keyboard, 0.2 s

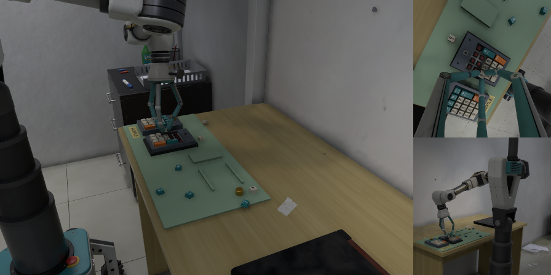R -145 476 972, 0 97 -25, -93 -9 -36, 13, tips 0 -12 199, 12 6 199, -12 6 199. Base. Camera 528, -1 47 88, 100 2 0

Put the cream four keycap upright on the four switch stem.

> f2 s1 x13
